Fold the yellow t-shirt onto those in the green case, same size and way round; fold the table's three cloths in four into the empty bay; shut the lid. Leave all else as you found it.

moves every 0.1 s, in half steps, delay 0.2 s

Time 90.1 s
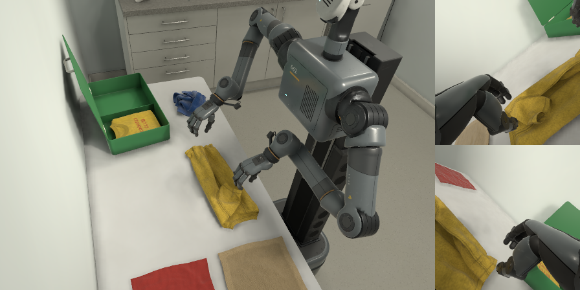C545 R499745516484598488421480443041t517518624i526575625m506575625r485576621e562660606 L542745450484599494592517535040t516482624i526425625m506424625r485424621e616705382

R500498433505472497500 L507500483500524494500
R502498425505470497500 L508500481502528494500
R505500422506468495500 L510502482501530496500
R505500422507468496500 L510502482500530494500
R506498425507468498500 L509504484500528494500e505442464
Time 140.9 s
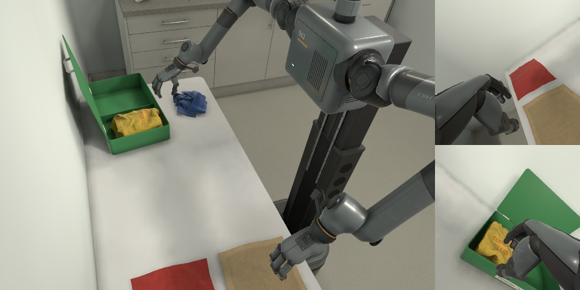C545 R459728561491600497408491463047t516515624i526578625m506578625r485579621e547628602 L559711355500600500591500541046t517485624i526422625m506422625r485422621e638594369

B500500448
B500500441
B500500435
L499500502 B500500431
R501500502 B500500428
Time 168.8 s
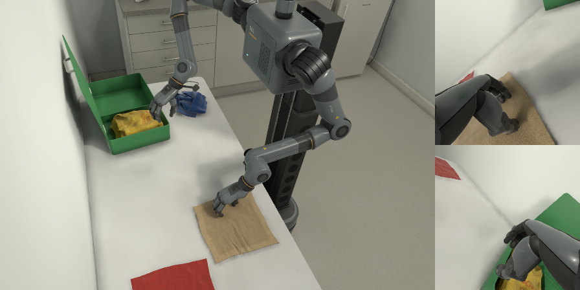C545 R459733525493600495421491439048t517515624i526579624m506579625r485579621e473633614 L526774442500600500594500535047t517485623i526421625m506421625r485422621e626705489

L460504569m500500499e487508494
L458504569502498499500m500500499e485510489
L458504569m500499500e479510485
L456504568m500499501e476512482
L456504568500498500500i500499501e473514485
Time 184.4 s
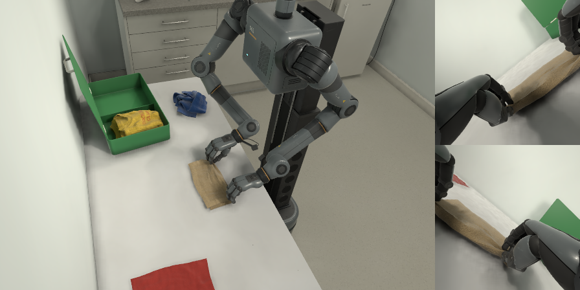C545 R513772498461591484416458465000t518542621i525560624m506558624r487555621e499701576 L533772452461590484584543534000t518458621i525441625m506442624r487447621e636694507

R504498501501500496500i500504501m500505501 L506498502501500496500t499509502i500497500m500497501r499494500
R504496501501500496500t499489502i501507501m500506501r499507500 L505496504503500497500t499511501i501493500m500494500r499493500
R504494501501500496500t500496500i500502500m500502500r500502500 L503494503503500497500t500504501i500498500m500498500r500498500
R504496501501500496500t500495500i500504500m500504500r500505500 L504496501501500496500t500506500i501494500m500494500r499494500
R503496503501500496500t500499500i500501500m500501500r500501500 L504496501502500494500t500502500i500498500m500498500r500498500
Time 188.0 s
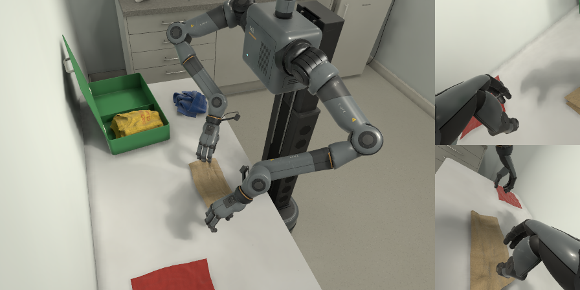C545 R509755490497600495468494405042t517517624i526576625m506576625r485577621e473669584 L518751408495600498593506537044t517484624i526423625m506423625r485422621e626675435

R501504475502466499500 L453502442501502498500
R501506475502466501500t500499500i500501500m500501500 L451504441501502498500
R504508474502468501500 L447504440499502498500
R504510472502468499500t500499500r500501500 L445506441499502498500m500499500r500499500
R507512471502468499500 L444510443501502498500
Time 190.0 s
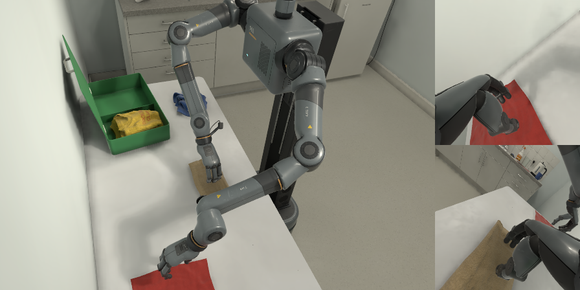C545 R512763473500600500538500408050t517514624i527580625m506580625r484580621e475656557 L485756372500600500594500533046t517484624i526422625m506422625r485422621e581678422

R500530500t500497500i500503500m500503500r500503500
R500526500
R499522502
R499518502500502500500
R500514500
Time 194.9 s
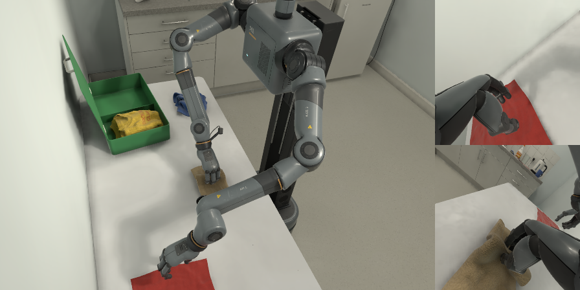C545 R512768473500600500536500407008t518537622i525562624m506562624r486558621e477663558 L485756372500600500594500533046t517484624i526422625m506422625r485422621e581678422

R497444503498506499500
R494444505498506499500e486452510
R493444504498506499500
R492448506498506499500
R491452508496508499500
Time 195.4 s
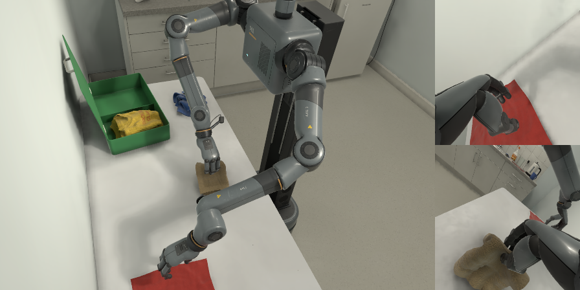C545 R511753474500600498533498406008t518537622i525562624m506562624r486558621e473651560 L485756372500600500594500533046t517484624i526422625m506422625r485422621e581678422

R486456510496516499500
R483460516496524499500
R479460521496528499500
R478464525496528499500
R472466529496528501500
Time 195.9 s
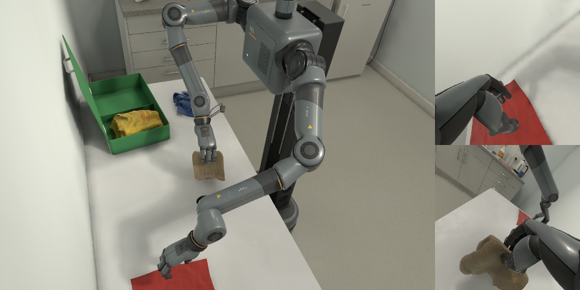C545 R507741476501600495519495402008t517537622i525562624m506562624r486558621e469644568 L485756372500600500594500533046t517484624i526422625m506422625r485422621e581678422

R469470532496528501500e492492552
R470472530496524499500e495494551
R472480529496520499500e497498543
R478486525498516499500e499500537
R485490516500512500500e500500521
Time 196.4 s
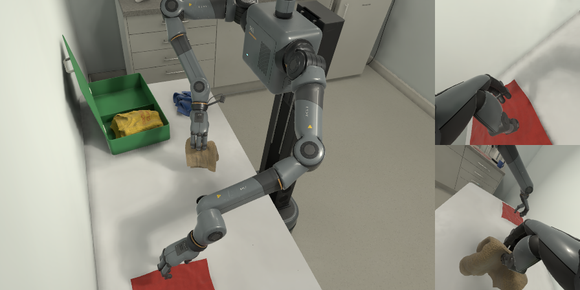C545 R500732484500600491494491401008t517537622i525562624m506562624r486558621e467643582 L485756372500600500594500533046t517484624i526422625m506422625r485422621e581678422

R491496508500506500500e500498508
hold
hold
L500498500
hold
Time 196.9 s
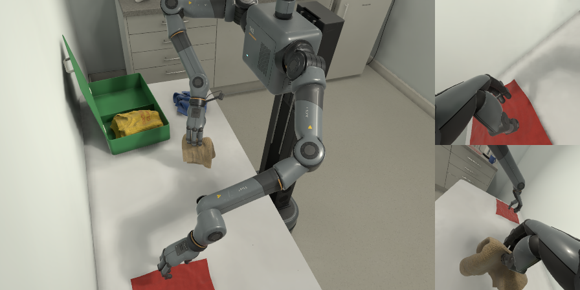C545 R497731487499599490487490401008t516537622i525562624m506562624r486558621e467642588 L485756372500600500594500533046t517484624i526422625m506422625r485422621e581679422

hold
R493494508500504500500
R484488518498508501500
R474482532498512501500
R466478542498514499500
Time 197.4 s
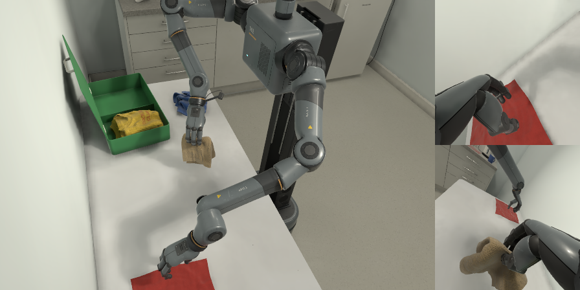C545 R496730488498599490485490402008t516537622i525562624m506562624r486558621e467642588 L485756372500600500594500533046t517484624i526422625m506422625r485422621e581679422

R460474550498518501500
R454470555498520501500e514478569
R451470558498520501500e518470570
R449472558498520501500e522472572
R449478558498520501500e526482571
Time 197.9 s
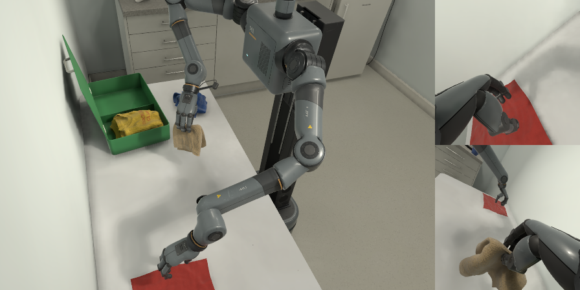C545 R485723500496599487471487405008t516537622i525562624m506562624r486558621e469639604 L485756372500600500594500533046t517484624i526422625m506422625r485422621e581678422

R447480557498522501500e530486568
R449484558498522501500e531484562
R447488557498520501500r500499500e533486556
R446492559498518501500e536488555
R445496558498516501500e535490548
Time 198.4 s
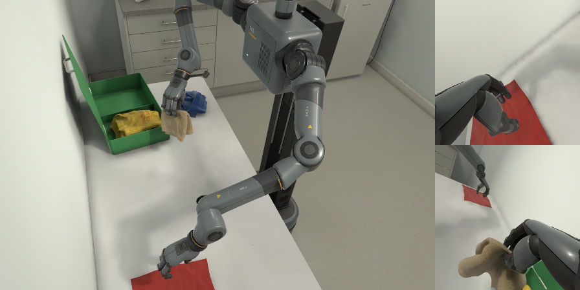C545 R471718516492599486453484413008t516538622i525562624m506562624r486558621e476633622 L485756372500600500594500533046t517484624i526422625m506422625r485422621e581678422

R447498557498514501500e535492544
R446498559497514503500e536492540
R445498558497514503500
R444498560498514501500
R444498560498512501500
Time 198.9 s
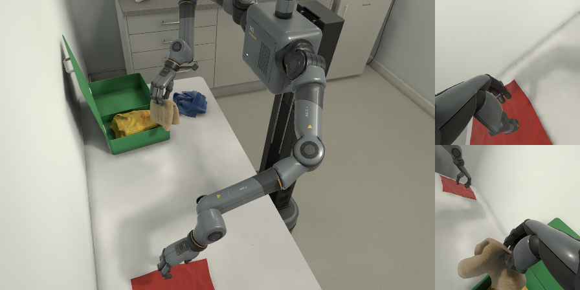C545 R456717532488598484442480421008t516538622i525562624m506562624r486558621e486631635 L485756372500600500594500533046t517484624i526422625m506422625r485422621e581678422

R443498558499512504500
R442500560499514504500
R442498560497514503500
R443498558497512503500
R443498556498512501500
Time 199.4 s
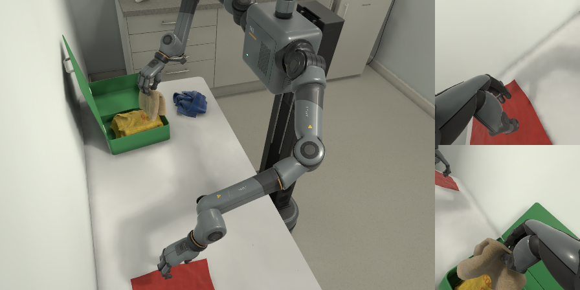C545 R441716547484597484433477429008t516538622i525562624m506562624r486558621e494630643 L485756372500600500594500533046t517484624i526422625m506422625r485422621e581678422

R441500555498514501500
R439500555497514503500
R439500555497514503500
R442500553497512503500
R440500553497512503500
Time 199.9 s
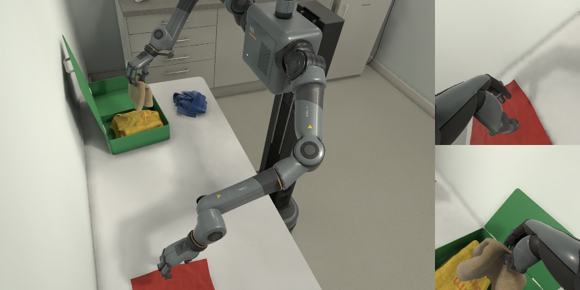C545 R425716563480597484426474438008t516538622i525562624m506562624r486558621e499631646 L485756372500600500594500533046t517484624i526422625m506422625r485422621e581678422

R438500552497512503500
R431502554496510505500
R428506557498510506500
R425510561498512506500
R424508556496510507500
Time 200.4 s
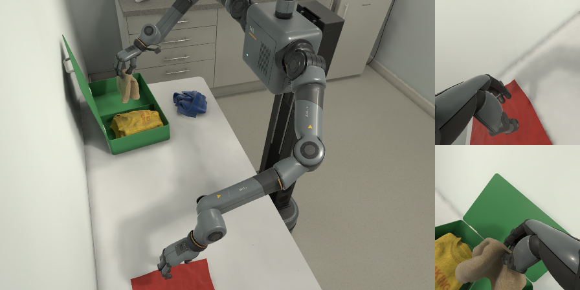C545 R408717577476595483421470446007t516538622i525562624m506562624r486558622e500637648 L485756372500600500594500533046t517484624i526422625m506422625r485422621e581678422

R430514552496510507500
R435516543498512508500
R438516531498512506500
R446520519498510506500
R456532507496506507500
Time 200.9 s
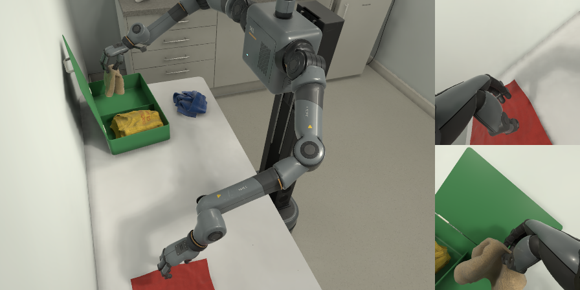C545 R389720591469594483418465455007t516538622i525562624m506562624r486558622e498652646 L485756372500600500594500533046t517484624i526422625m506422625r485422621e581678422

R463546499496504507500
R471558498498504508500
R476560495
R485554495499502504500
R489536496499502504500
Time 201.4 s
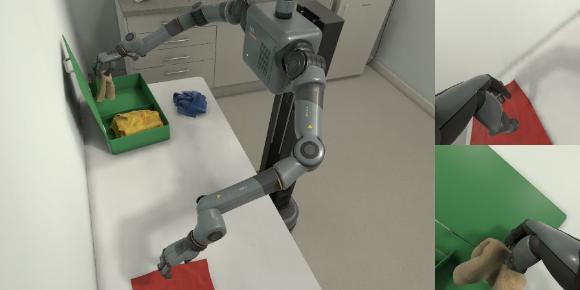C545 R378732592464591482418460460007t516538621i525562624m506562624r486558622e494669638 L485756372500600500594500533046t517484624i526422625m506422625r485422621e581678422

R496520499
hold
hold
hold
hold
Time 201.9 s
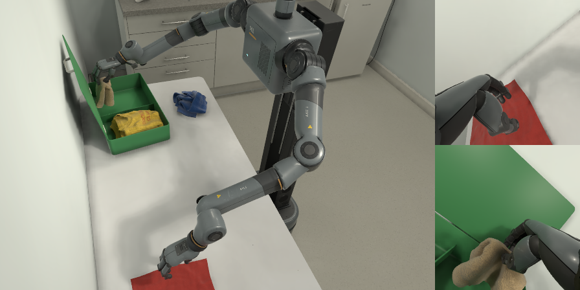C545 R376739592462591482418458461007t516538621i525562624m506562624r486558622e494679631 L485756372500600500594500533046t517484624i526422625m506422625r485422621e581678422

hold
hold
hold
hold
hold
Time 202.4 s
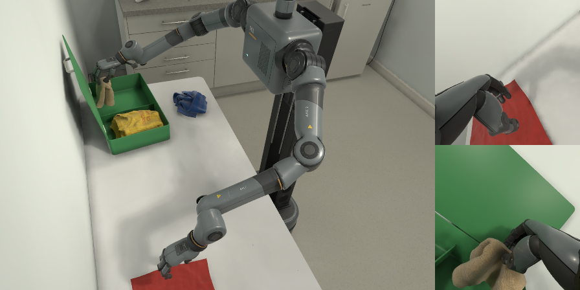C545 R376738592462591482418458461007t516538621i525562624m506562624r486558622e494679632 L485756372500600500594500533046t517484624i526422625m506422625r485422621e581678422

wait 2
R500500500
R500506500
R500514500499500502500
R502522501
R504528501499500502500t502511496
R508530502
R511530505499500502500i499491497
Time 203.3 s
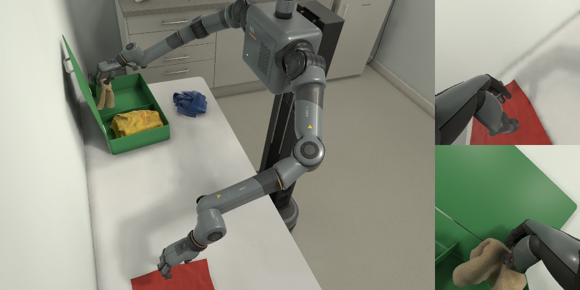C545 R376742592462591482418457461007t516538621i525562624m506562624r486558622e495681630 L485756372500600500594500533046t517484624i526422625m506422625r485422621e581678422

R515526507
R518520510
R526514512
R533512516501500498500
R538512520
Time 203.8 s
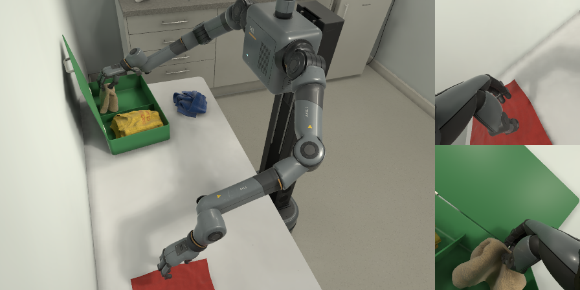C545 R380749593461590481419457461007t516539621i525562624m506562624r486558622e498687628 L485756372500600500594500533046t517484624i526422625m506422625r485422621e581678422

R538512518
R535516515501500498500
R531518514501500496500
R531518516502500494500
R531518516502500492500
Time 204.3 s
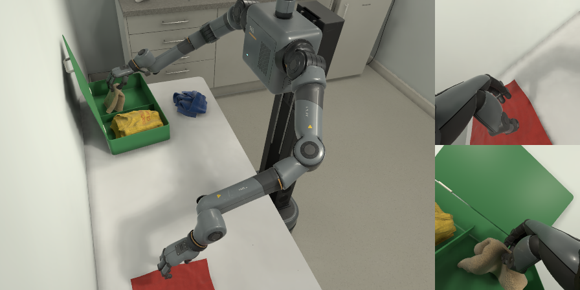C545 R390753598462591482418458461007t516539621i525562624m506562624r486558622e506689634 L485756372500600500594500533046t517484624i526422625m506422625r485422621e581678422

R531518514504500493500
R529520513504500493500
R526522512503500490500
R522526511503500490500
R518526510505500491500
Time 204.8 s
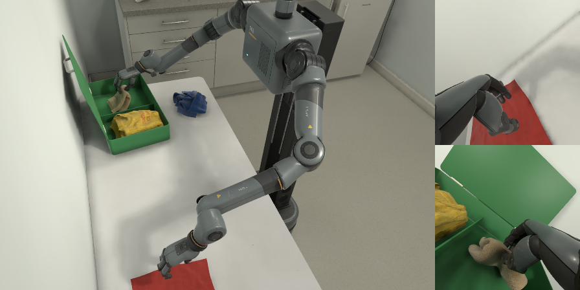C545 R398758602468594485416465460007t516538621i525561624m506562624r486558622e510687639 L485756372500600500594500533046t517484624i526422625m506422625r485422621e581678422

R517530507505500489500e494494500
R513528506505500489500
R511528505505500491500
R505520504504500493500
R504514501502500494500
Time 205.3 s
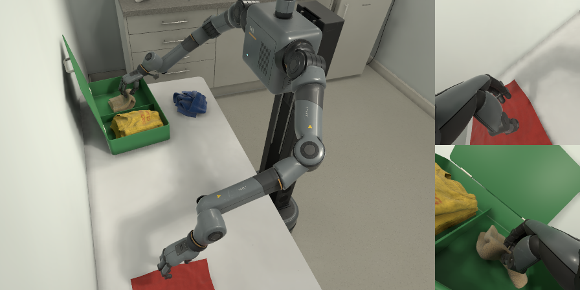C545 R402766604477597489413474458007t516538622i525561624m506562624r486558622e509685640 L485756372500600500594500533046t517484624i526422625m506422625r485422621e581678422

R502506501
hold
hold
Rt502512496
hold
R502500501501500498500
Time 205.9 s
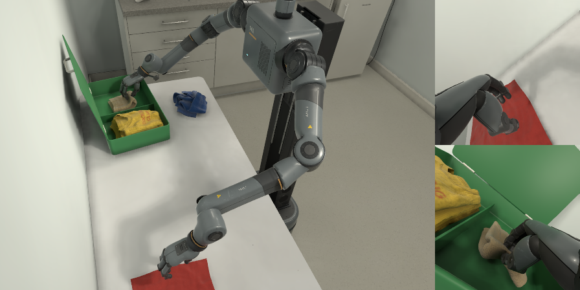C545 R403768604480597490412477458007t516538622i525561624m506562624r486558622e508684639 L485756372500600500594500533046t517484624i526422625m506422625r485422621e581678422

R502500501504500495500
R504500499504500493500
R506500502505500491500r500499499
R508502502504500489500
R507500504506500487500
R510500503507500485500
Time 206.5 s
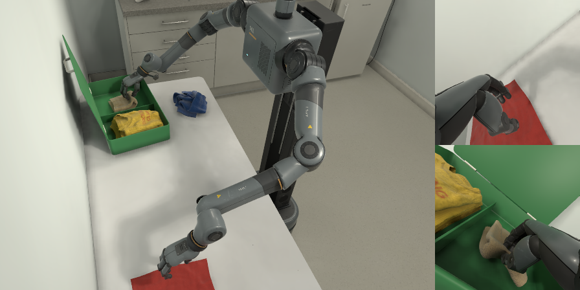C545 R404769605484599493411483457007t516538622i525561624m506562624r486558621e504680640 L485756372500600500594500533046t517484624i526422625m506422625r485422621e581678422

R509500505506500487500
R509500505506500487500
R509500505505500489500
R505500506504500493500r500499500
R503502503502500494500
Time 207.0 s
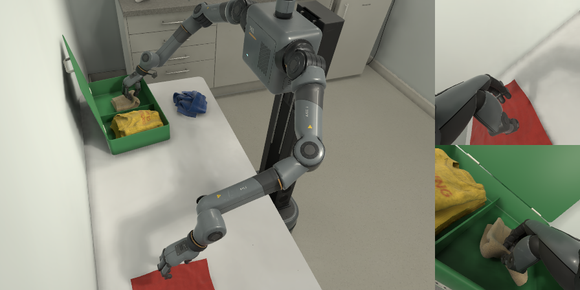C545 R407769606496600498410495457007t516537622i525560624m506561624r486558621e497670640 L485756372500600500594500533046t517484624i526422625m506422625r485422621e581678422

R502498501501500496500
hold
R500500500i499492498
hold
Rt502513495
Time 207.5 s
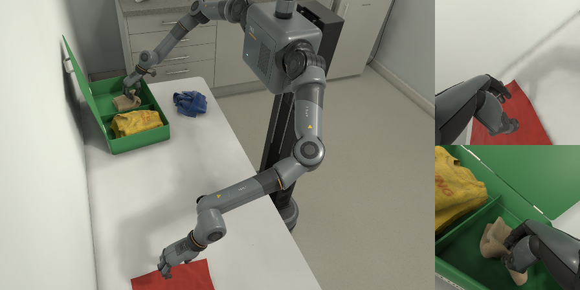C545 R408769607500600500410500457007t516537622i525560623m506561624r487557621e495666639 L485756372500600500594500533046t517484624i526422625m506422625r485422621e581678422

Rt502514495m500495499r500499500
hold
R500500500501500498500i499492497
R500500500501500496500r500499500
Rt502510497i500494498m500497499r500501500
R500498500503500497500t501500500i500501500m500501500r500505500
R500498500503500497500t500493501i500505501m500504501r499508500
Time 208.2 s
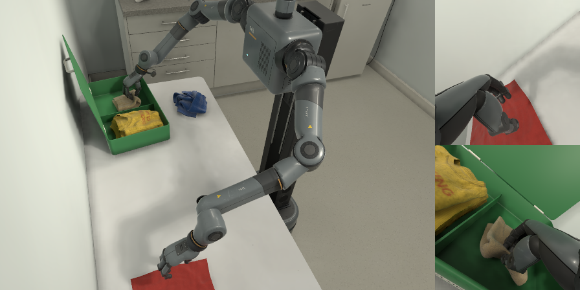C545 R408769607501600500410501457007t516537622i525559624m506560624r487557621e494666639 L485756372500600500594500533046t517484624i526422625m506422625r485422621e581678422

R500498500501500496500r499506500
R502500501501500496500t500490500i501507500m500506500r499506500
R500498500501500496500t500495500i500503500m500502500r500502500
R500496500t500494500i500505500m500505500r500505500
R502496501501500496500t500498500i500502500m500503500
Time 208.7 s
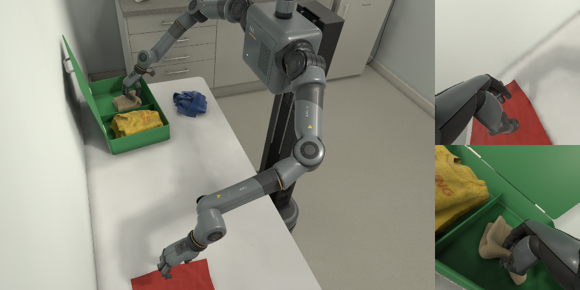C545 R408769607504600502410505457020t516529623i525565625m506565625r486565621e492664638 L485756372500600500594500533046t517484624i526422625m506422625r485422621e581678422

R502496501t500496500i500505500m500505500r500505500
R499496502503500497500t500498500i500502500m500502500r500502500
R502496501t500496500i500504500m500504500r500504500
R500494500501500496500
R504494501501500496500t500495500i500504500m500505500r500505500
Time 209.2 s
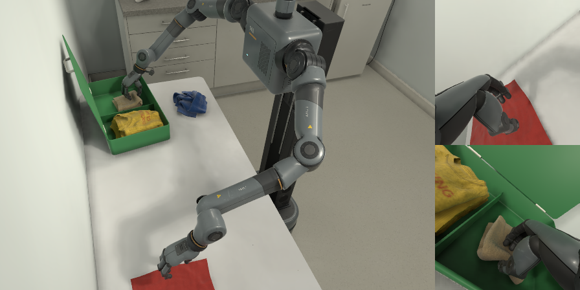C545 R408768607507600503410508457032t516523623i526571625m506571625r485571621e490662637 L485756372500600500594500533046t517484624i526422625m506422625r485422621e581678422

R502488501501500496500t500498500m500502500r500502500
R508474502501500496500t500496500i500504500m500504500r500504500
R510458503501500496500m500502500r500502500
R509450505m500502500r500502500
R510450503499500502500i500501500m500501500
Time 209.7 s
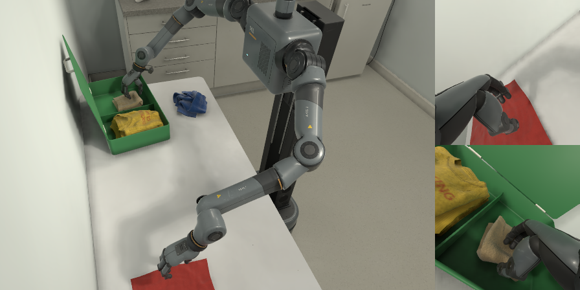C545 R409764607510599505410511457042t516518623i526576625m506576625r485576621e489657637 L485756372500600500594500533046t517484624i526422625m506422625r485422621e581678422

R510450501498500508500
R509450499495500509500
R507452498495500511500
R506454495495500511500
R507456490495500509500
